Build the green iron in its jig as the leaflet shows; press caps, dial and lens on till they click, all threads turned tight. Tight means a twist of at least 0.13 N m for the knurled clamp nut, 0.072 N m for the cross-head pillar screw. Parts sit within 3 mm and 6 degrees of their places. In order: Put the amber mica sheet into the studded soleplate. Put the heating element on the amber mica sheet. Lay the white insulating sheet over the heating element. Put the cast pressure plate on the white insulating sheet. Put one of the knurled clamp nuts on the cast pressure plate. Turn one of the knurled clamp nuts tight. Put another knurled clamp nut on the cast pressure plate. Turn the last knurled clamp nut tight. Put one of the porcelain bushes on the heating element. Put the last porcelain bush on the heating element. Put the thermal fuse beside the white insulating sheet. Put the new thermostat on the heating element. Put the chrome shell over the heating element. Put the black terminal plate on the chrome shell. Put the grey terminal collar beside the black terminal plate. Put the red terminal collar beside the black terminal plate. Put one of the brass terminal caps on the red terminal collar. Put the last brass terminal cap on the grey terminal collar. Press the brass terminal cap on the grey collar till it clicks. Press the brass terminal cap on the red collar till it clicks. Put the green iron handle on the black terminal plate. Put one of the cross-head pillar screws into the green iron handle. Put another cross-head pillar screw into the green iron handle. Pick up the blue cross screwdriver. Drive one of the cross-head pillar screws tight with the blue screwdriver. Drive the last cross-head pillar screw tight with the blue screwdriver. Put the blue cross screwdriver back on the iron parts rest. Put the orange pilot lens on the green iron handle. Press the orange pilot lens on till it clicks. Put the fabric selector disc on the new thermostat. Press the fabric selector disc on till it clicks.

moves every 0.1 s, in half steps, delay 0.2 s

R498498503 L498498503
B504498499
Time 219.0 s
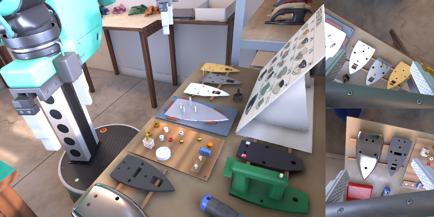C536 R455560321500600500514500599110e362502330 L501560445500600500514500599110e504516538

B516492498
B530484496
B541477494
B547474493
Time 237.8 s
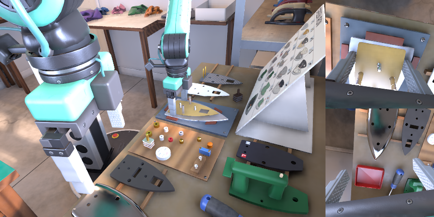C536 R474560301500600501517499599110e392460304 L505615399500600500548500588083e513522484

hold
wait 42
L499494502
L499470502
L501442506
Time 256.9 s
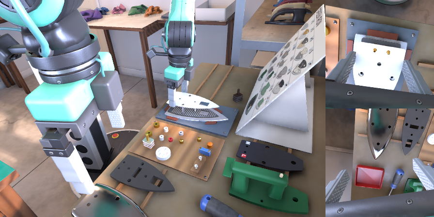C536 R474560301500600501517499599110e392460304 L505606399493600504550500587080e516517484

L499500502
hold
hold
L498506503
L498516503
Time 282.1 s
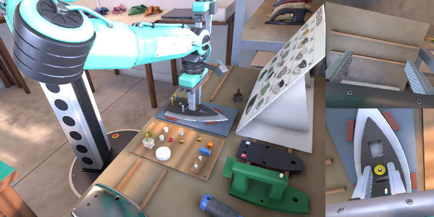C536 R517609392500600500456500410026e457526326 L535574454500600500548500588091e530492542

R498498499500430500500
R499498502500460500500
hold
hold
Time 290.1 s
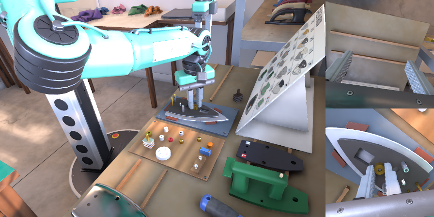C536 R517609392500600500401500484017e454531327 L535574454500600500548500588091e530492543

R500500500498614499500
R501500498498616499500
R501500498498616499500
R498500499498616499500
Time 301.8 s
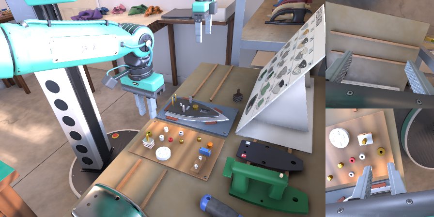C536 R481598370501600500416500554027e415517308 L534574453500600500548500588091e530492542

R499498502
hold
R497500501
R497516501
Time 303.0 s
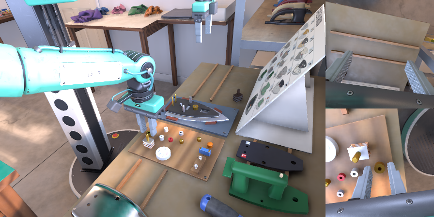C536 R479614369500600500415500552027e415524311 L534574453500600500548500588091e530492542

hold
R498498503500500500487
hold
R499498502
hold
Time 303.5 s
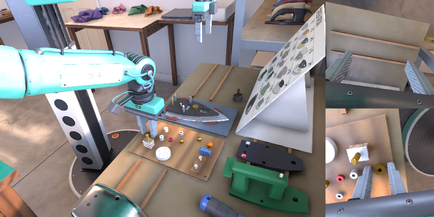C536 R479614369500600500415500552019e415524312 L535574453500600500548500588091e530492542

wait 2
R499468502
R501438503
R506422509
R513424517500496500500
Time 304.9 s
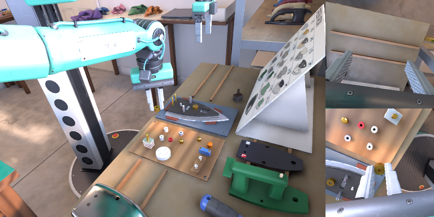C536 R488597379500600500402500480018e427523312 L535574453500600500548500588091e530492542

R536498544501406498500
R536498544500406500500
R536498544498404499500
R535500541499408497500
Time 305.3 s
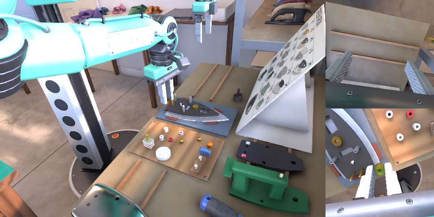C536 R496597388500600500436500423018e439525316 L535574453500600500548500588091e530492542

R530506535501420498500
R522516528500434500500
R513534517500462500500
R505546508500486500500
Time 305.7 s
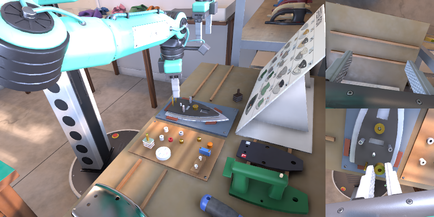C536 R504598396501600500497500400018e450526322 L535574454500600500548500588091e530492542

R497534501
R497512501
hold
hold
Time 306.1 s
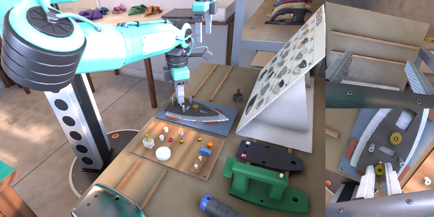C536 R506606398500600500514500401018e453528325 L535574454500600500548500588091e530492542

R499500502502500501500
R500504500
R500506500
R497506501
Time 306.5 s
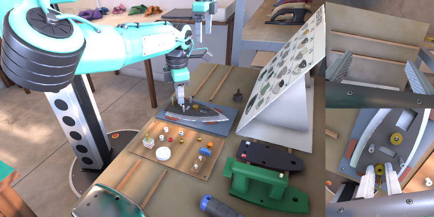C536 R506607398500600501514501401018e453528325 L535574454500600500548500588091e530492542

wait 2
R499498502
hold
R499498502499502502500
R499502502501518503500
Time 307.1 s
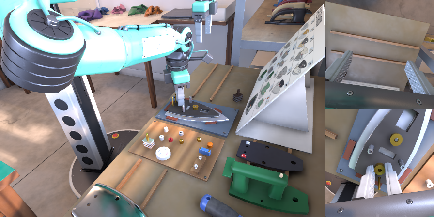C536 R506608398500600501514501401018e453529325 L535574454500600500548500588091e530492542

R499506502501538503500
R499506502499572502500
R500502504498602499500
R500502504498616499500
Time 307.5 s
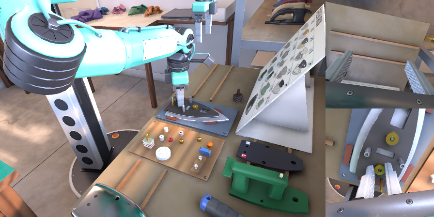C536 R506609398498600501495501400018e452530325 L535574454500600500548500588091e530492542

R501500503498620499500
R501500503500620500500
R502500504500620500500
R502500504498622499500
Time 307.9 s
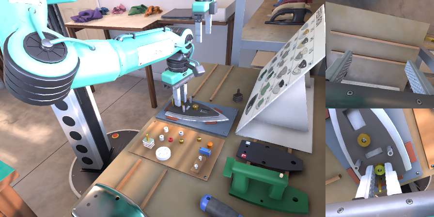C536 R506609398499600501423500437018e447536328 L534574454500600500548500588091e530492542

R502500501498620499500
R500500500498620499500
R500500500498620499500
R501500498498620499500
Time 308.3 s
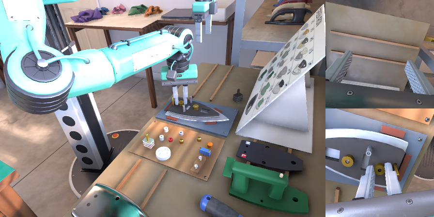C536 R506609398500600501402500518018e442544331 L535574454500600500548500588091e530492542

R501500498501620498500
R501500498501622498500
R499500497498620499500
R499500497498618499500
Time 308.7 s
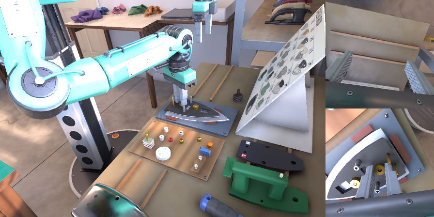C536 R506609398501600500451500587018e435552338 L534574454500600500548500588091e530492543

R498500499500618500500
R498500499500620500500e470540555
R497500498500620500500
R496500500500618500500
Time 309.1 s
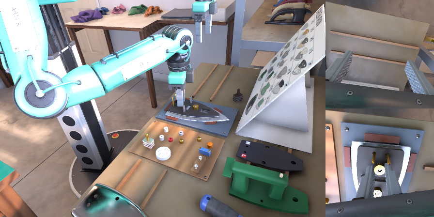C536 R506609398500600500535500594018e428561347 L535574454500600500548500588091e530492542

R497498501498620499500
R496498502498618499500
R496498502501616498500
R496498502501598498500e483524576
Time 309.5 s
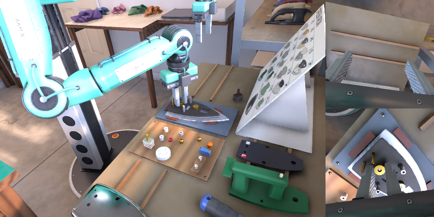C536 R506609397500600499594500533018e421570362 L535574454500600500548500588091e530492542

R496498502500574500500
R496498502500542500500
hold
R498498503
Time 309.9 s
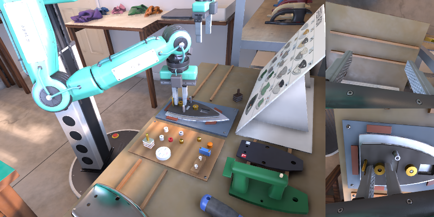C536 R506609397500600500595500470018e417575378 L535574454500600500548500588091e530492542

hold
R498498503500498500510
R498498503500498500504
hold
hold
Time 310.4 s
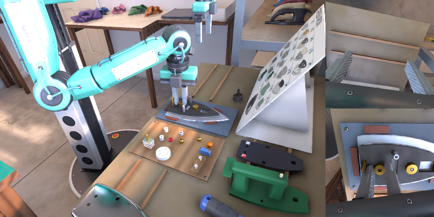C536 R506609398500600500594500467024e416576380 L535574454500600500548500588091e530492542

R497494501
R500472500
R500450500500494500500
R499458502500456500500
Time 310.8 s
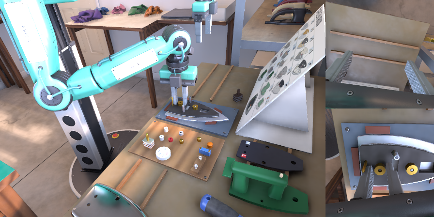C536 R505609398500600500595500468022e416576380 L535574454500600500548500588091e530492542

R500480500500416500500e525478423
R501496498500394500500e526468406
R499498497502386501500
R497500501502384501500
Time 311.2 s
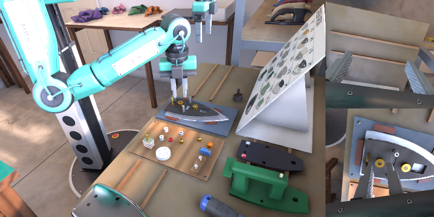C536 R506602398500600500600500498022e420573372 L535574454500600500548500588091e530492542

R499498502502382501500
R499498502500382500500
R499498502500382500500
R499498502502384501500
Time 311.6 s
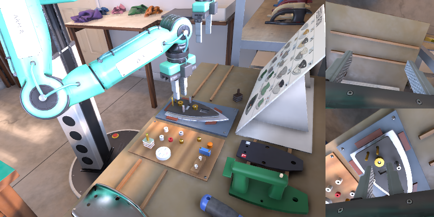C536 R506602398500600500568500573022e426565354 L535574454500600500548500588091e530492542

R499498502502384501500
R499498502502384501500
R498498503500384500500
R499498502500382500500
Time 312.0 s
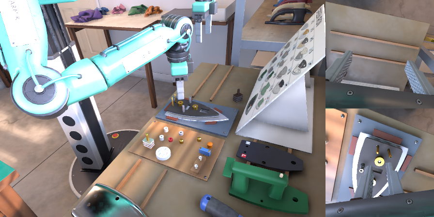C536 R506602398500600500490500599022e432556342 L535574454500600500548500588091e530492542

R497498501500382500500
R497496501502384501500
R496496502502382501500
R496498502500382500500
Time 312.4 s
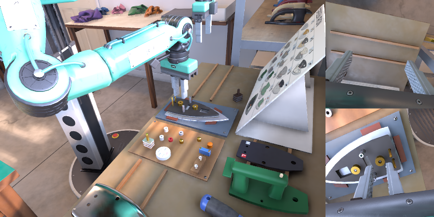C536 R506602398500600500418500558022e439547334 L535574454500600500548500588091e530492542

R496498502500384500500
R497498501500384500500
R497498501500384500500
R497498501500382500500
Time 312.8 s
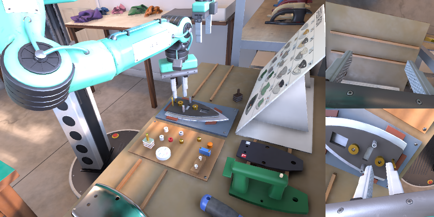C536 R506602399500600500403500476022e445539329 L535574454500600500548500588091e530492542

R498500499500384500500
R498514499502384501500
R497528501502390501500
R497534501500420500500
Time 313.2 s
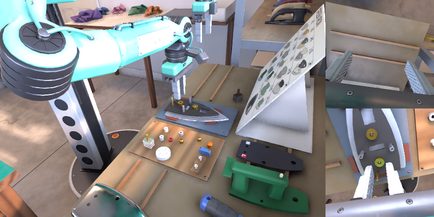C536 R506602398500600500454500411022e450532325 L535574454500600500548500588091e530492542

R499530502500454500500
R499516502500480500500
hold
hold
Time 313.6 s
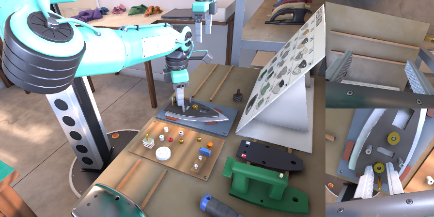C536 R505608398500600500511500401022e453530325 L535574454500600500548500588091e530492542

R499498502500536500491
R498498503500574500500
R496500502498600499500
R498500503498610499500
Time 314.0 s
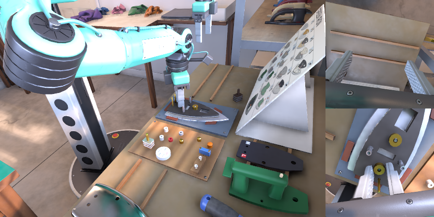C536 R506609398500600500506500400017e452530326 L535574454500600500548500588091e530492542

R498500503500616500500
R498500503500618500500
R498500503500618500500
R498500503500616500500
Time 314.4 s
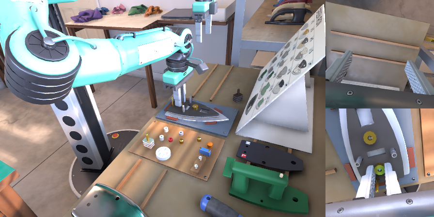C536 R506609398500600500435500424017e447537328 L535574454500600500548500588091e530492542

R501500503500616500500
R501500503500616500500
R501500503498616499500
R499500502498616499500
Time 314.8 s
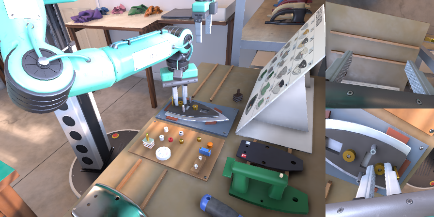C536 R506609398500600500400500498017e442544332 L535574454500600500548500588091e530492542

R499500502501616498500
R499500502501616498500
R499500502500618500500
R499500502500616500500
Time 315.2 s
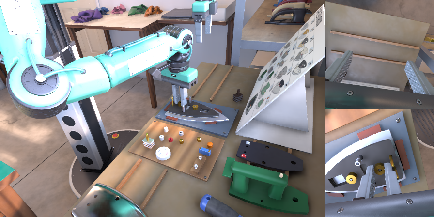C536 R506609398500600500432500573017e435552337 L535574454500600500548500588091e530492542

R499500502498616499500
R499500502498616499500
R499498502501616498500
R497498501501614498500
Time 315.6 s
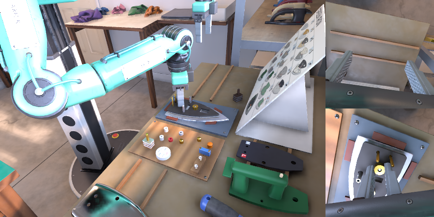C536 R506609398500600500510500599017e428560347 L535574454500600500548500588091e530492542

R497498501500614500500
R497498501500616500500
R497498501498616499500e477534585
R496498502498612499500
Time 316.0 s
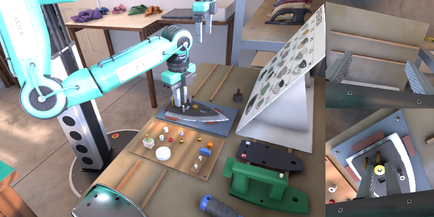C536 R506609398500600500581500559017e421569361 L535574454500600500548500588091e530492542

R496498502500594500500
R496498502501570498500
R497498501501538498500
R497498501500514500500
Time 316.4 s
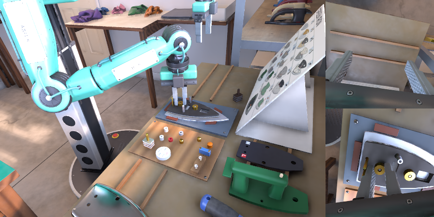C536 R505609398500600500599500484017e416575379 L535574454500600500548500588091e530492542

hold
hold
R497498501500498500510
R497498501500498500505
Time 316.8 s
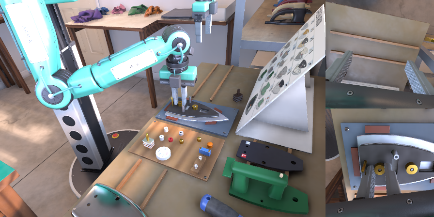C536 R505609398500600500594500467017e415576384 L535574454500600500548500588091e530492542

hold
hold
R500494500
R500470500e514498492
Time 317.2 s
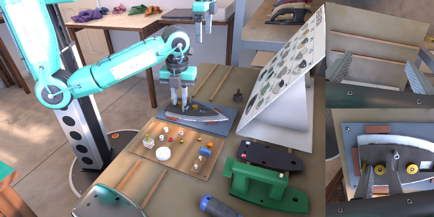C536 R505609398500600500594500467022e415576383 L535574454500600500548500588091e530492542

R500450500500492500500e521496485
R499458502500456500500e522490457
R499482502500416500500e523480427
R500494500500394500500e524472409
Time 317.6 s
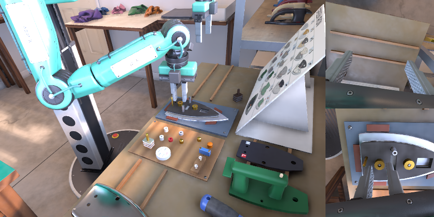C536 R505604398500600500595500469022e417576382 L535574454500600500548500588091e530492542

R501498498500384500500
R500498500502384501500
R499498502502382501500
R499498502502382501500
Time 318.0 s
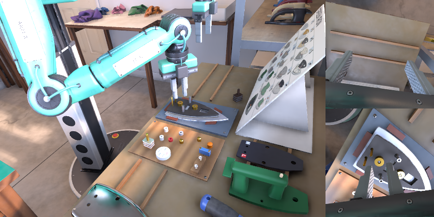C536 R506602398500600499593500538022e421571365 L535574454500600500548500588091e530492542

R499498502500384500500
R499498502500384500500
R498498503502382501500
R498498503502384501500
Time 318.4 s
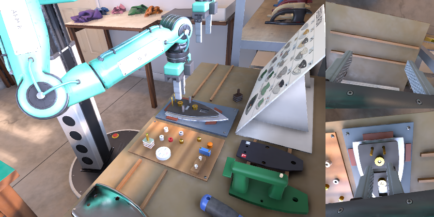C536 R506602398500600500532500595022e428562349 L535574454500600500548500588091e530492542

R498498503500382500500
R497498501500382500500
R497498501500382500500
R496498502502382501500
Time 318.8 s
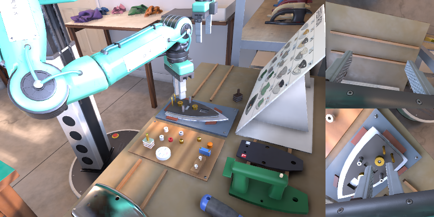C536 R506602398500600500450500587022e435553338 L535574454500600500548500588091e530492542

R498498503502384501500
R497498501500384500500
R497496501500384500500
R497496501500384500500
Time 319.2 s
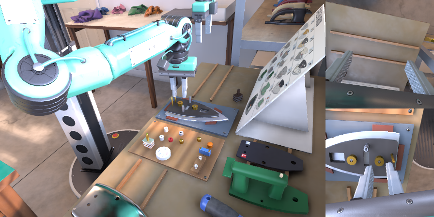C536 R506602399500600500402500519022e441544331 L535574454500600500548500588091e530492542

R497498501500382500500
R497498501500382500500
R497500501500384500500
R497514501500382500500
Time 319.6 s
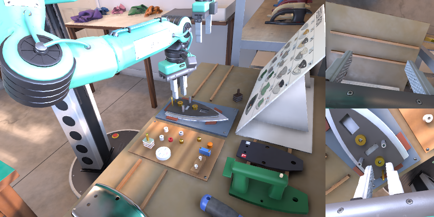C536 R505602399500600500422500438022e446536327 L535574454500600500548500588091e530492542

R497530501502390501500
R497536501502422501500
R497530501500456500500
R499518502498480499500
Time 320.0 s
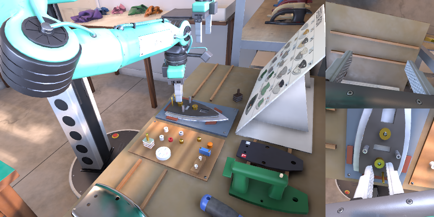C536 R505605398500600500494500400022e451531325 L535574454500600500548500588091e530492542

hold
hold
hold
R497498501500536500491
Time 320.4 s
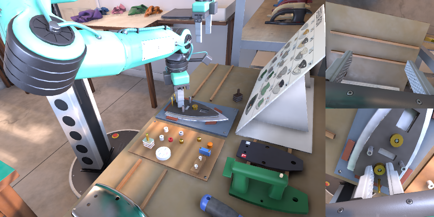C536 R505609398500600500514500401022e452531326 L535574454500600500548500588091e530492542

R499498502500574500500
R498498503500598500500
R498498503500608500500
R498498503500616500500
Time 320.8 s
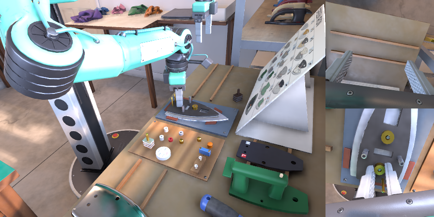C536 R505609398500600500480500402018e450533326 L535574454500600500548500588091e530492542

R498498503500616500500
R500498504498616499500
R500498504498616499500
R501498503500616500500
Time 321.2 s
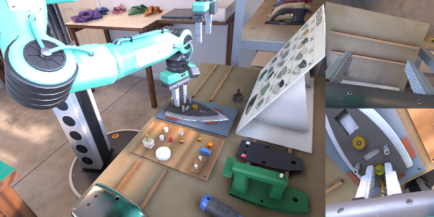C536 R505609399500600500414500448018e445539329 L535574454500600500548500588091e530492543

R501498503501616498500
R499498502501616498500
R499498502500616500500
R499498502500616500500
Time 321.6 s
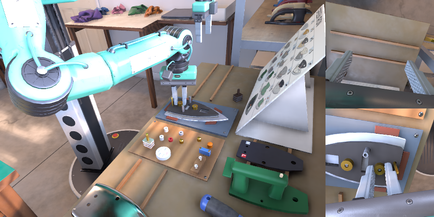C536 R506609399500600500404500529018e439547334 L535574454500600500548500588091e530492542

R500498500498616499500
R500498500498616499500
R499498502500616500500
R499498502500614500500
